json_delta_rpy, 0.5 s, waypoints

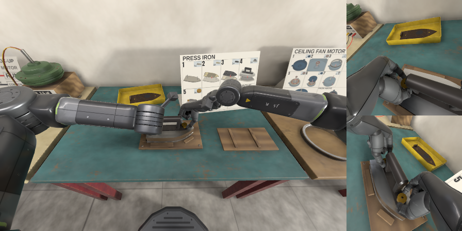R 490 -53 73, -23 20 -95, 67 74 0, 9, tips 16 30 124, 16 66 125, 6 43 72, -10 40 65, -21 39 58. L 483 83 75, 21 -21 -95, -69 -73 1, 10, tips 15 -29 124, 15 -65 125, 6 -44 73, -10 -40 65, -21 -39 59. Base. Head 0 37. Camera 166 -1 480, 68 0 -73, 0 -100 0

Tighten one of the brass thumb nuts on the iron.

{"right": {"position": {"x": -1.2, "y": 0.2, "z": 0.8}, "rotation": {"roll": 0.0, "pitch": -0.3, "yaw": 3.8}, "grip": 0.00, "thumb": {"thumb_x": 0.4, "thumb_y": 11.9, "thumb_z": -3.1}, "index": {"index_x": 1.8, "index_y": -13.0, "index_z": -3.4}, "middle": {"middle_x": 0.0, "middle_y": 0.0, "middle_z": -6.1}, "ring": {"ring_x": 0.0, "ring_y": 0.4, "ring_z": -5.9}, "little": {"little_x": 0.7, "little_y": 0.1, "little_z": -4.2}}, "left": {"position": {"x": -0.6, "y": 0.7, "z": -0.2}, "rotation": {"roll": 0.8, "pitch": 0.0, "yaw": 5.2}, "grip": 0.00, "thumb": {"thumb_x": 2.3, "thumb_y": -13.0, "thumb_z": -3.3}, "index": {"index_x": 1.8, "index_y": 14.8, "index_z": -4.6}, "middle": {"middle_x": 0.0, "middle_y": 0.1, "middle_z": -3.9}, "ring": {"ring_x": 0.0, "ring_y": -0.1, "ring_z": -3.4}, "little": {"little_x": 1.0, "little_y": -1.3, "little_z": -3.2}}, "base": {"forward": 0.1, "left": -0.1, "turn_left": 0.0}}
